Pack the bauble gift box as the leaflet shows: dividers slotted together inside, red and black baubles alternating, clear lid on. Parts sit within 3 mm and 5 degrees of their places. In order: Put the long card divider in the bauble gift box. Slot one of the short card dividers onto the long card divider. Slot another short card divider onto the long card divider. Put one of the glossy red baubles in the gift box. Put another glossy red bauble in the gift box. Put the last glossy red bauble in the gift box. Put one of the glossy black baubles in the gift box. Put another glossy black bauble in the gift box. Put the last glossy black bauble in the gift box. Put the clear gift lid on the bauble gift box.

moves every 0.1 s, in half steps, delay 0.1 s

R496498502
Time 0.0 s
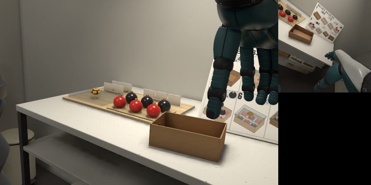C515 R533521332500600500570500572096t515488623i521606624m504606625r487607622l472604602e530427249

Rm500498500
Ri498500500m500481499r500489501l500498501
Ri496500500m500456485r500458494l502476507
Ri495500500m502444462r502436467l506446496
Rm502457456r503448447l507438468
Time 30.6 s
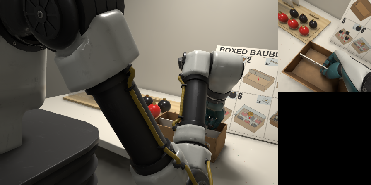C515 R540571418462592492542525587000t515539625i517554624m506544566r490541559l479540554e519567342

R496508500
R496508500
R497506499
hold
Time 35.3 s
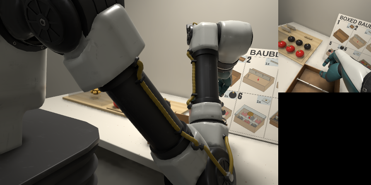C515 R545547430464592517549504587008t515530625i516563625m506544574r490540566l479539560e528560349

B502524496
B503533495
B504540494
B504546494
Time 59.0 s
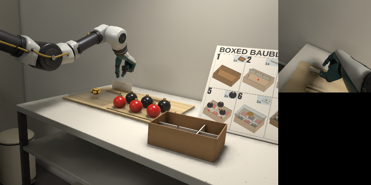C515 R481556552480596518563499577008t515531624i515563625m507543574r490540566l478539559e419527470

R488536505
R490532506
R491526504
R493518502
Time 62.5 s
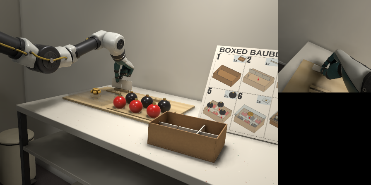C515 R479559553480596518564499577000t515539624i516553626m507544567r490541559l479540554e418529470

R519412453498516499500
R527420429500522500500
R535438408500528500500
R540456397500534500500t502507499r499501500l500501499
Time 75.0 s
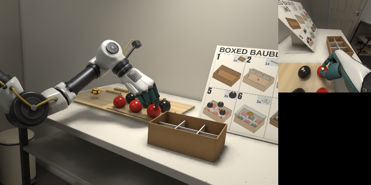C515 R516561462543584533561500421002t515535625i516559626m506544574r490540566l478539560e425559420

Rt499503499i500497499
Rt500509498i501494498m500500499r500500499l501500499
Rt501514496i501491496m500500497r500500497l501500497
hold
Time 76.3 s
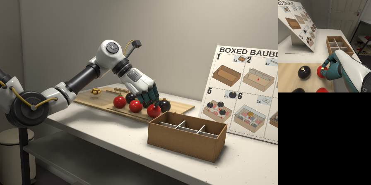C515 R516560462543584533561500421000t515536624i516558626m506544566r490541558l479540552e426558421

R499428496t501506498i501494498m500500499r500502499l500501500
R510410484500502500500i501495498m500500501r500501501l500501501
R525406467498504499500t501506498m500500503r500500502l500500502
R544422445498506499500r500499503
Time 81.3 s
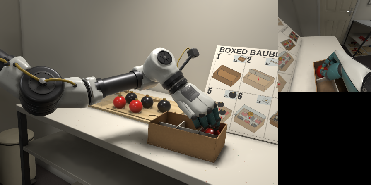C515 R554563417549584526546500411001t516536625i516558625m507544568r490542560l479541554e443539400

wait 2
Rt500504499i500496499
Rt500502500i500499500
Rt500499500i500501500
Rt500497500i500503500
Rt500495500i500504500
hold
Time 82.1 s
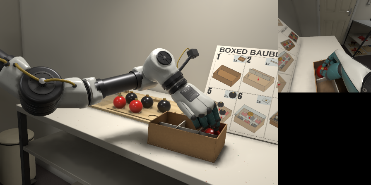C515 R554563417549584525546500411004t516534625i516560626m507544568r490542560l479541554e443539400

Rt500497500
Rm500500502r500499503l500500502
Ri499500500r500498503
Rt499500500m500500502r500498503l500500503
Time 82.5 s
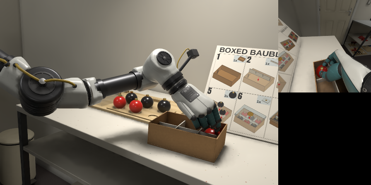C515 R554563417549584525546500411009t516530625i516563626m507544569r490541561l479541555e443539400

Rm500500502r500499503
Rm500500502
R496492499m500500502l500499501
R496480499m499500502r500501501
R496466501l500499501
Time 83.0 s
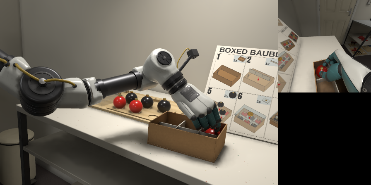C515 R554562417549584525546500411009t515530625i515563626m507544572r490540565l478540558e443539399

R495446505m500500502
R488432515500498500500r500500501
R469432537500496500500l501500501
R452444562500492500500
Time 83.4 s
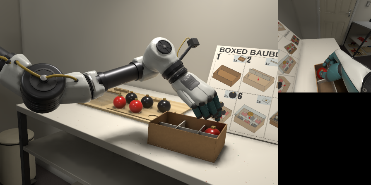C515 R552552419549584526547500412008t515530625i515563626m507544574r490540566l478539559e445537400

R439462581500490500500
R435476588499490502500
R432488590499490502500
R434494590500490500500
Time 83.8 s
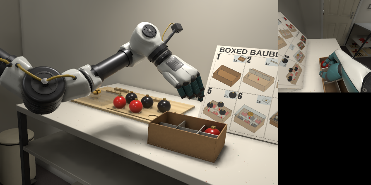C515 R540545435547584529552500415008t515530625i515563626m507544574r490540566l479539560e442542407

R435500586500490500500
R439502581500492500500
R452502564500494500500
R465502544500494500500
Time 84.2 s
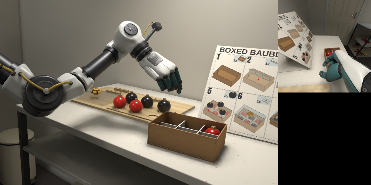C515 R528546453545584531557500418008t515530625i515563626m507544574r490540566l479539560e436549418

R481500524
hold
hold
hold
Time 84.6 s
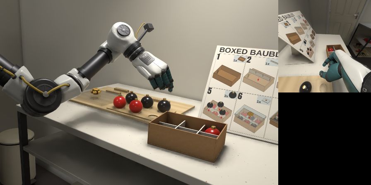C515 R525546457544584532559500419008t515530625i515563626m507544574r490540566l479539560e434550421

hold
hold
B498497501
B494492502
B489486503
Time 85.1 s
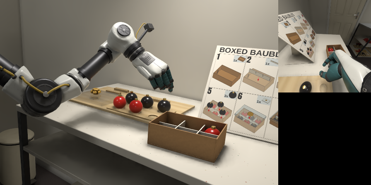C515 R525546457544584532559500419008t515530625i515563626m507544574r490540566l479539560e435550419

B484481504
B481477505
B478473506
B475468507
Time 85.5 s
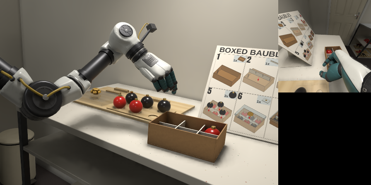C515 R528546448544584533560500420008t515530625i515563626m507544574r490540566l479539560e438550408

B473466507
B472465507
B472464508
B472464508
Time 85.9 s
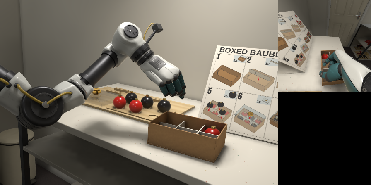C515 R533547434543584534562500421008t515530625i515563626m507544574r490540566l479539560e444550392

B473466507
B475469507
B477471507
B480475506
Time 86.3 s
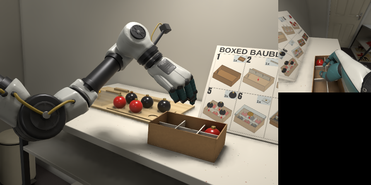C515 R537546421542584535564500423008t515530625i515563626m507544574r490540566l479539560e449550378

B483480504
B487485503
B492490502
hold
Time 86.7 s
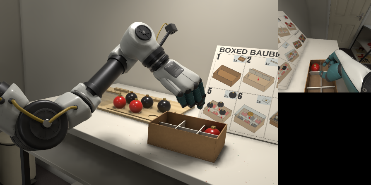C515 R540546413542584535565500424008t515530625i515563626m507544574r490540566l479539560e452550371

hold
hold
hold
hold
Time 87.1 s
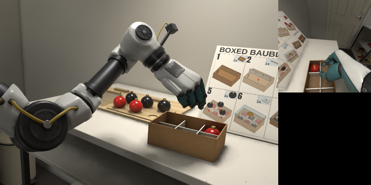C515 R540546413542584535565500424008t515530625i515563626m507544574r490540566l479539560e452550370

hold
hold
hold
hold
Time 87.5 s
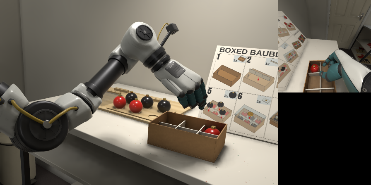C515 R540546413542584535565500424008t515530625i515563626m507544574r490540566l479539560e452550370

R484492516500498500500
R467486535500496500500
R448480558500494500500
R436478575500492500500
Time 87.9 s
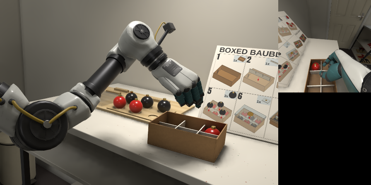C515 R536545417541584536566500425008t515530625i515563626m507544574r490540566l479539560e449551376

R428478585500490500500
R425482586500490500500
R424486586500490500500
R424490586501490498500
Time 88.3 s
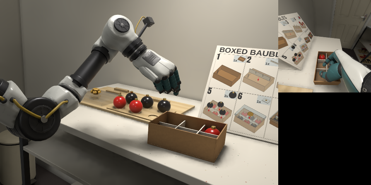C515 R522542435538584538571500429008t515530625i515563626m507544574r490540566l479539560e438552393

R425494586500490500500
R425498588502490501500
R427506589500490500500
R431514584500490500500
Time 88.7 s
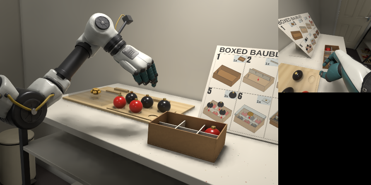C515 R507542453536584541576500435008t515530625i515563626m507544574r490540566l479539560e424551406

R445530572500492500500
R464542555502494501500
R484544533
R496532518
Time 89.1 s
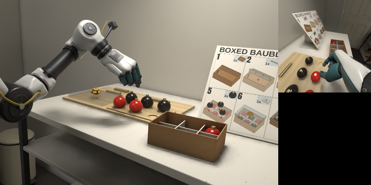C515 R497549467533584543579500438008t515530625i515563626m507544574r490540566l479539560e415551411

R500516506
hold
R496498499
hold
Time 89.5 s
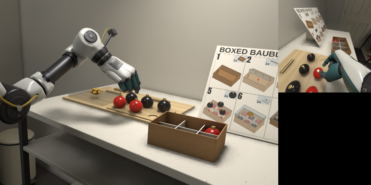C515 R497553469533584543579500439008t515530625i515563626m507544574r490540566l479539560e415551410

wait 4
R498496499
hold
hold
R504510506t500497500i500504500
R509524512501500498500
R512530515
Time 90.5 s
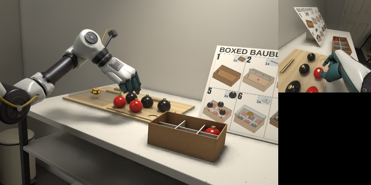C515 R499555470533584543579500439012t515528625i515565626m507544574r490540566l479539560e416551410

R510528514m500499500
R506522513
R503514510
R501504504
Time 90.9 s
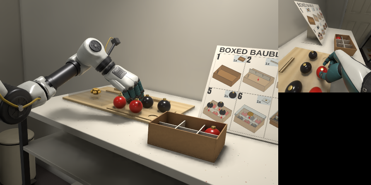C515 R501561473534584543579500439013t515527625i515567626m507543574r490540566l479539560e416551410

hold
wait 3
Rt500507500i500493500
hold
Ri500493500
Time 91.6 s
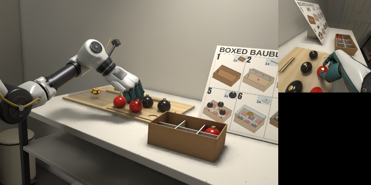C515 R501561473534584543579500439006t515532625i515562626m507543574r490540566l479539560e417551410

Rt500506499i501493499
Rt500501500i501493500
Ri501493500
Rt500504499i500496499r500500499
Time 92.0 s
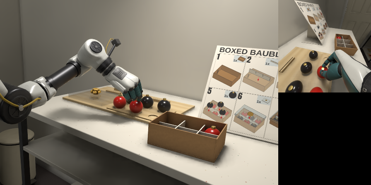C515 R501561473534584543579500439002t515533625i516557627m507543574r490540566l479539560e417551410

Rt501510497i501493497m500500498r500500497l500500498
Rt501509497i501496497m500500497
Rt501508498i501498498m500500497r500500497l500500497
Rm500500497r500500497
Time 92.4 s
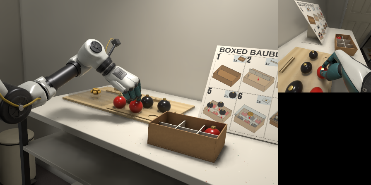C515 R501561473534584543579500439001t515534625i516557626m507543571r490540564l479540557e417551410

Rt500505499m500500497l500500498
Rr500501498l500501498
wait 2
Rt500505498i500494498
Rm500501499r500500499
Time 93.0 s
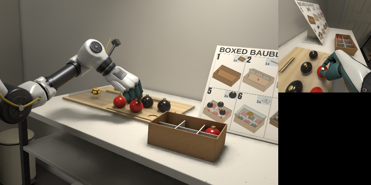C515 R501561473534584543579500439001t515535625i516558626m507543569r490541561l479541555e417551410

hold
Rt501506498
Rm500500499
Ri501494498r499501499l500500499
Rt501507498
hold
Ri501493498m500500499
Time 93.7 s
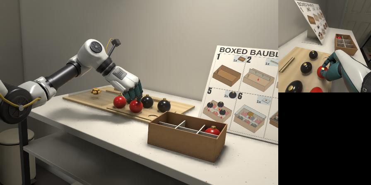C515 R501561473534584543579500439001t515535624i516558626m507544566r490541559l478541553e417551410

Rr500500499
Rl501500499
Rt501508498m500500499r500501499
Rr500501499
Ri501492497m500500499
Rm500500499
Rr500500499l500501499
R496488499t501509498m500500499
R496474499m500500499
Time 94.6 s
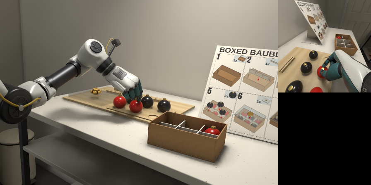C515 R501561473534584543579500439001t515535624i516557625m507544565r490542558l478541552e417551410

R498450499r500501499
R501430496498498499500t500507498i501493498
R508414482t501504499i501495499m500500501r500500501l500499501
R518408460500498500500m500500502r500499502
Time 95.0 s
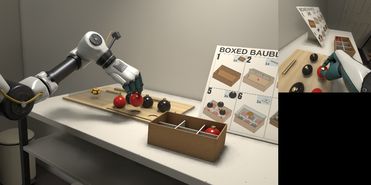C515 R501551472533584543579500439001t515535625i516558626m507545564r490543557l478542552e419547413

R531422435500498500500t501504499l501499502
R542448415500496500500m500499502r500499502
R551472403500496500500
R551482401500496500500
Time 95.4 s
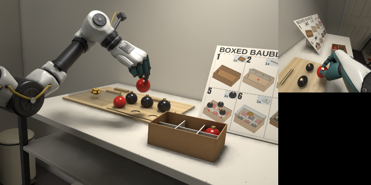C515 R509538458532584544581500441001t516535625i516558626m507544567r490541559l479540554e429548406

R551488401498496499500
R552492400498496499500
R552496400500496500500
R550498399500496500500
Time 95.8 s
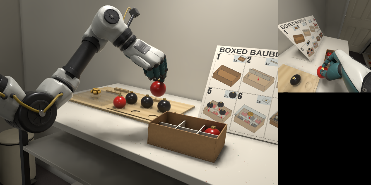C515 R520536438531584545582499443001t516535625i516558626m507543567r490541560l479540554e443551387

R550506399
R549510403500496500500
R544516416500496500500
R531522437
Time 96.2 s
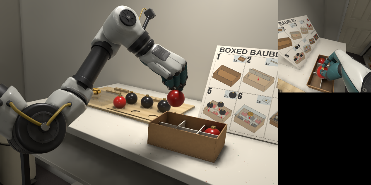C515 R530538418530584546584500446001t516535625i516558626m507543567r490541560l479540554e455549359

R518528462l500500501
R505526485m500500501
R499516496
hold
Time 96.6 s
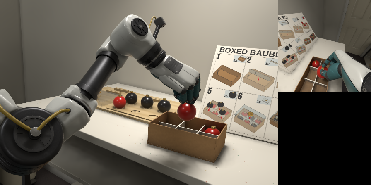C515 R534544411529584546584500446001t516535625i516558626m507543567r490541560l479540555e455548349

R498498499
hold
hold
hold
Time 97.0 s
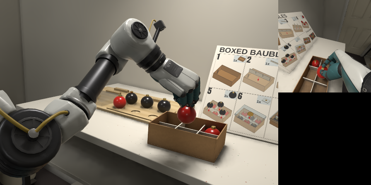C515 R534545411529584546584500446001t516535625i516558626m507543568r490541560l479540555e455548349

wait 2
R496502499
R496510499
R496520499
R496528499
R497536501
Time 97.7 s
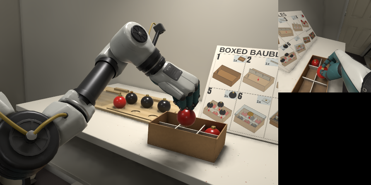C515 R534548410530584546584500446001t516535625i516558626m507543568r490541560l479540555e454550347

R497542501500498500500
R496542501
R496536499
R496526499
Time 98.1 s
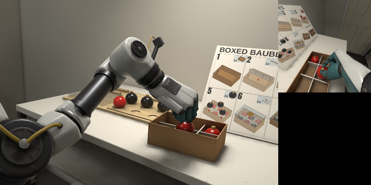C515 R534557411529584546585500447001t516535625i516558626m507543568r490541560l479540555e451553346

R498516499
hold
hold
hold
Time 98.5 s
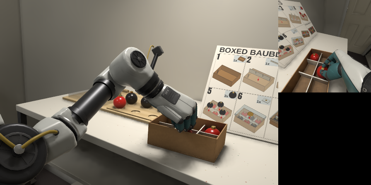C515 R534561411529584546585500447001t516535625i516558626m507543568r490541560l479540555e450554346

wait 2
R497500501
R497502501
R496504499
R496504499
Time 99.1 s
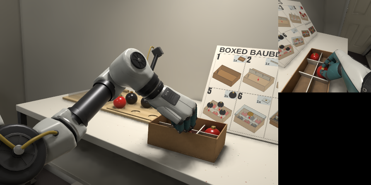C515 R534562411529584546585500447001t516535625i516558626m507543568r490541560l479540555e449554346

hold
hold
hold
R498498499
hold
